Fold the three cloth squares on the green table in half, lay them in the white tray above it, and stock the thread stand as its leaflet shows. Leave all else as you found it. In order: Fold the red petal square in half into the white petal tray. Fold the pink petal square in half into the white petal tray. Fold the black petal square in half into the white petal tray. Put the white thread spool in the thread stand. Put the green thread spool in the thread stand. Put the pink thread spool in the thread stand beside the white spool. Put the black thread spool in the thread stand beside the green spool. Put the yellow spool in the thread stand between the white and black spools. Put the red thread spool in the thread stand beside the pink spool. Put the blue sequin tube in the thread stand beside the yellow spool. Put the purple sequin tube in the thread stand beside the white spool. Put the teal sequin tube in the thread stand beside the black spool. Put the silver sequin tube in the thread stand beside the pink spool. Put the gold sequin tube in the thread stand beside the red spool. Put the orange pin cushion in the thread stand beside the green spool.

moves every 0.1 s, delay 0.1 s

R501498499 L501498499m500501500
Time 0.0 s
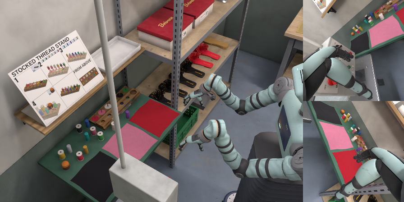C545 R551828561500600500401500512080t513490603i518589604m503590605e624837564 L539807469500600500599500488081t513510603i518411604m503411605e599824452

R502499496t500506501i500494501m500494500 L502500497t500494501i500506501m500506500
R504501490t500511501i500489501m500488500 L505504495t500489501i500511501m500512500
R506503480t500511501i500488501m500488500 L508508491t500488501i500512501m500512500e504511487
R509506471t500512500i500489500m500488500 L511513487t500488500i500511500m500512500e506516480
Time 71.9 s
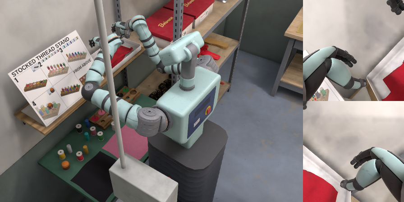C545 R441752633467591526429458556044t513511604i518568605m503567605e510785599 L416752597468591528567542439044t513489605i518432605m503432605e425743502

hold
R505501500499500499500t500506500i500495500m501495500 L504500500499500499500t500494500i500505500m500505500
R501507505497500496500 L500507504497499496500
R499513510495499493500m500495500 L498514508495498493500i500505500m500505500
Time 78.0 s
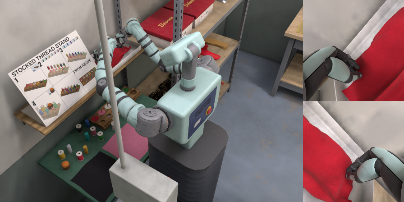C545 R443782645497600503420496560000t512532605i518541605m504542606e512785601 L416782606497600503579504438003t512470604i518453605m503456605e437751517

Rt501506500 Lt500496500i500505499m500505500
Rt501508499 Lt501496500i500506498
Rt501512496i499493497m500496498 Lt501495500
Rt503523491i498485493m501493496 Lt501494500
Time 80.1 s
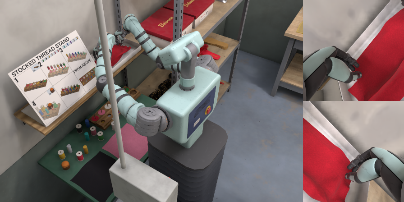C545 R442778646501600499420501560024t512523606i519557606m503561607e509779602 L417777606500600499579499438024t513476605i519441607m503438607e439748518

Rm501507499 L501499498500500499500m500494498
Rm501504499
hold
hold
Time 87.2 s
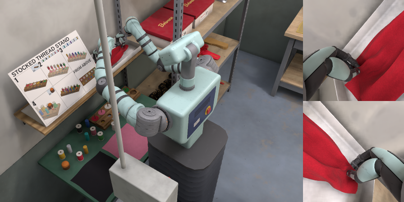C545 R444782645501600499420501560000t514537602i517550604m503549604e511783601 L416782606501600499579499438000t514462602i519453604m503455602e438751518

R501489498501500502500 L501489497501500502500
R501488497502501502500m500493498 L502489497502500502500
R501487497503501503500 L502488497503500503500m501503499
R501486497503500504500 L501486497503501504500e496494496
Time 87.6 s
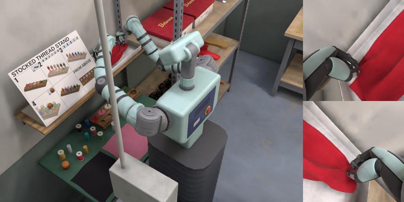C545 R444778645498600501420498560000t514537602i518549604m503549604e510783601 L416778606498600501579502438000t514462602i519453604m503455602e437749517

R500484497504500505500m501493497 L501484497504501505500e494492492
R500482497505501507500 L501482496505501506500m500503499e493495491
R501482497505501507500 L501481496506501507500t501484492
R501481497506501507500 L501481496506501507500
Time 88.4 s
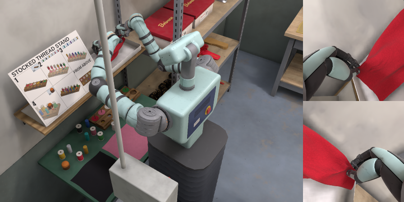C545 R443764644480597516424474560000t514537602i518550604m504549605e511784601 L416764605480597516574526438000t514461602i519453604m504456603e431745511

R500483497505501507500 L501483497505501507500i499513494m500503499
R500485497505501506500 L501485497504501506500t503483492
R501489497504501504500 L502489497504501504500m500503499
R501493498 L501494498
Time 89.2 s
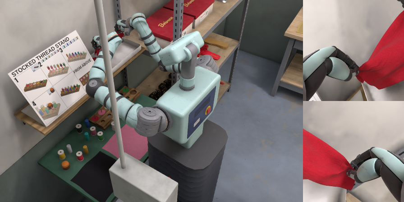C545 R443756644469592526430460559000t514537602i518549605m504549605e512784602 L416755604469591527569541440000t512461602i515453605m503456603e429744507

hold
Rm500492497 Lt503482491i499514494m501504498
hold
Rt502518491
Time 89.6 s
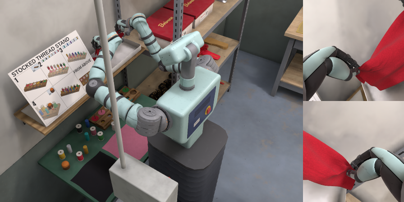C545 R443756644469591526430459559000t514537603i517549605m504549605e512784602 L416755604469591527569541440000t513461602i517453605m503457604e429744507

Rm500492496 Li500515494
Rt502519491i500485494
R502498498500500499500 L501498498t502482491
R504498496e501498503 L503498497499500499500i494513494m500504498
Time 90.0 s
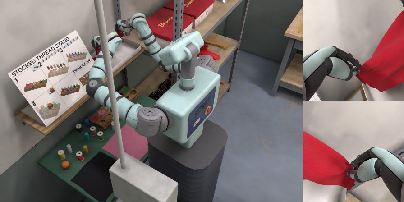C545 R443756644469592526430460559000t514537603i517550605m503548605e512784602 L416755604469591527569541440000t515461602i523456605m504457604e429744507

R506497494499500498500 L505497496498500498500i493512494
R510496492497500497500 L508497495497500497500
R513496490496500496500 L511496494497500496500i498515493
R515496489497500495500 L512496493497500495500m501505498
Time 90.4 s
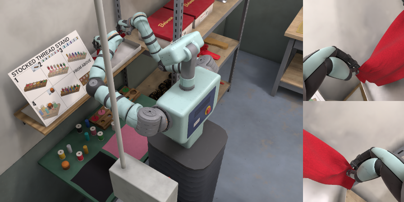C545 R446755641472593523428464560000t514537603i518549605m503548605e512784602 L418755603472593523570536439000t512460602i519454605m503457604e429743508

R515496489497500495500 L511496493496500495500
R514496489496500495500e496495498 L511496493496500495500
R514496490496500495500e499495502 L512496494496500495500
R514497491496500495500e499495502 L512497494496500496500
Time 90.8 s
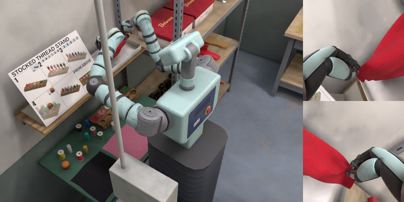C545 R452754637479596518426473561000t514537603i518549605m503548605e509783599 L423754600479596518573527437000t512460602i519454605m504457604e430741508

R512500492496500495500e498497500 L509500495496500496500
R508504493496500495500e499499500 L506503496496500496500
R504510495496500495500e502502501 L504507497497500496500
R501514498496500495500e504504502 L502510498497500496500
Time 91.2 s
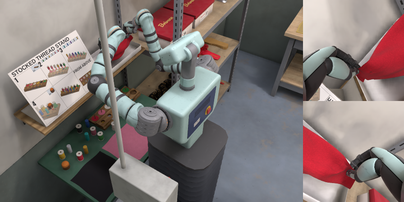C545 R457756634486598512424482563000t514536603i518549605m503548605e508782599 L427755599485598512574519435000t512460602i519454605m504456604e431740509

R500515499496500495500e504504502 L500512500497500496500
R499516500496500495500e504504503 L500513500497500497500
R498515501497500495500e508503507 L499512500498500497500
R497514502498500496500e511502511 L497511502498500498500
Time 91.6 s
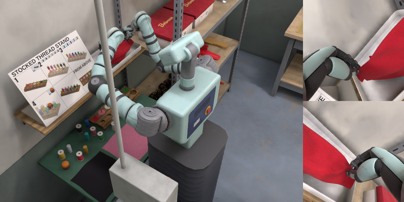C545 R456764634493600505423491564000t514536603i518549605m503548605e510784600 L427761599491599508575512435000t512460602i519454605m504456604e431742510

R495513503498499498500 L495510503499500498500
R493513504498499498500 L494510504
R492512504498499498500 L493509504499500499500
R492512505498498498500 L492509504
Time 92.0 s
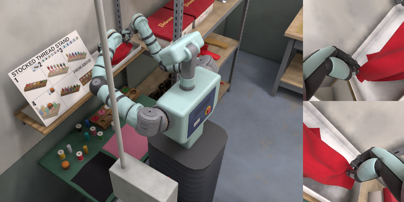C545 R454770636498600502423497563000t514536603i518549605m503548605e513785603 L424767601493600506575509434000t512460602i519454605m504456604e432745512

R492512505 L492509504
R492512505499499499500 L492508504500500499500
R492512505 L493507504
R493511504 L495505503
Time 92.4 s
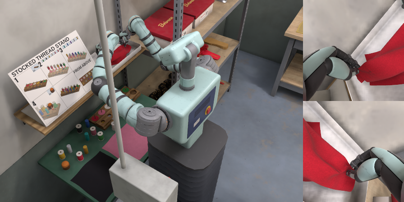C545 R450777639500600500421500562000t514536603i518549605m503548605e515785605 L420771604495600504575507434000t512460602i519454605m504456604e434747513

R495509503 L496503501
R497506502500500500500 L497501500
R498502500
hold
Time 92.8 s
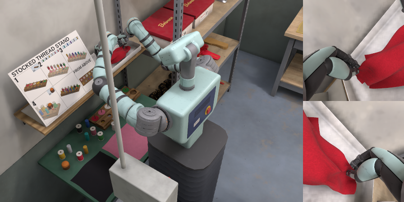C545 R447781641501600500421501562000t514536603i518549605m503548605e516785605 L419773605495600505575507434000t512460602i519454605m504456604e435748514

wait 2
R501499499
Rt501517492i499487495m501494497
Rt500503498i499498498m500502499
Rt499485501i500511500m500513500
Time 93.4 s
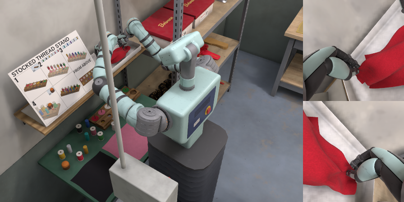C545 R447781642500600500421500562000t514536603i518549605m503548605e516785606 L419773605495600505575507434000t512460602i519454605m504456604e435748514

Rt499477501i500516500m500515500
Rt499476502i500516501m500515501
Rt499486500i500508500m500508500
Rt500495500m500503500
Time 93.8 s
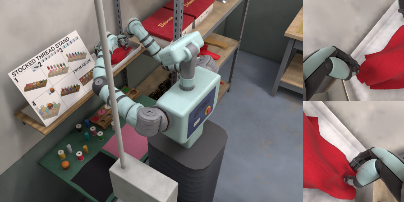C545 R447781642500600500421500562032t513518604i518563605m503563605e516785606 L419773605495600505575507434000t512460602i519454605m504456604e435748514

Rt500499500
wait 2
R501497498t500496500i500505500m500505500
R500496498t500495500
R500494498t500496500
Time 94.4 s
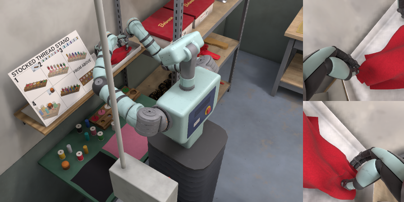C545 R447781642500600500421500562042t513512604i518566605m503567605e516785606 L419773605495600505575507434000t512460602i519454605m504456604e435748514

R500491498
R499488499
R499487499
R500487499
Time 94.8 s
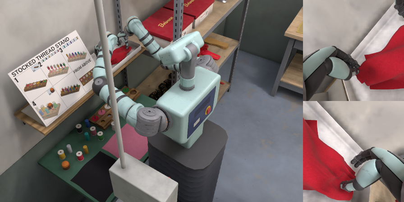C545 R447778642500600500421500562049t513508604i518570605m503570605e515783606 L419773605495600505575507434000t512460602i519454605m504456604e435748514

R500487499
R499487499
R499487499
R500489499
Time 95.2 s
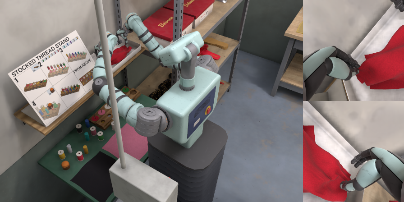C545 R446773642500600500421500561049t513508604i518570605m503571605e513779606 L419773605495600505575507434000t512460602i519454605m504456604e435748514

R500492498
R501495498
hold
hold
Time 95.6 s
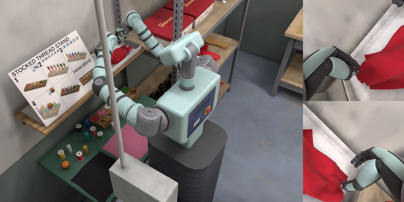C545 R446770642500600500421500562049t513508604i518570605m503571605e512777606 L419773605495600505575507434000t512460602i519454605m504456604e435748514

hold
R502500498500499499500t500501500i500499500m500499500
R503502498499499498500
R506505497497500496500
R508508496496500495500
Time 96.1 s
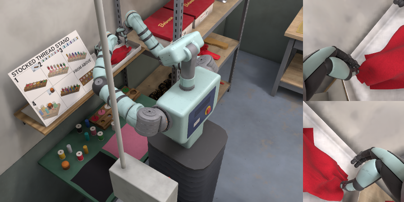C545 R447771642502600499421502561048t513509604i518570605m503570605e512777606 L419773605495600505575507434000t512460602i519454605m504456604e435748514

R509509496496499494500
R509509496496499494500
R507509496497499495500
R504508497498500497500
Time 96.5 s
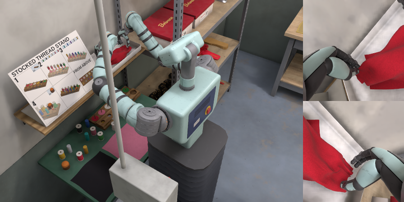C545 R450775641510599493421512560047t513509604i518569605m503570605e512778605 L419773605495600505575507434000t512460602i519454605m504456604e435748514

R502506498
R502505498
R502505498
R501505498
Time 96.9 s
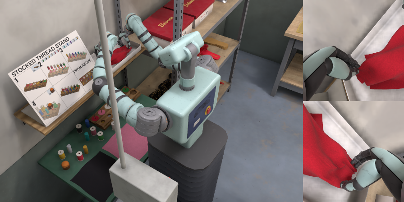C545 R451779641513599491421516560047t513509604i518569605m503570605e512780605 L419773605495600505575507434000t512460602i519454605m504456604e435748514

R500503498
hold
R501500498
hold
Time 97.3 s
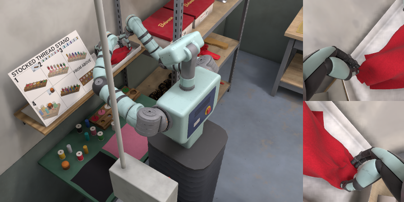C545 R451781641512599491421515560047t513509604i518569605m503569605e513781605 L419773605495600505575507434000t512460602i519454605m504456604e435748514

Ri500501501
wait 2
R500501499
R499501500i501501500
R497501502
R494501503
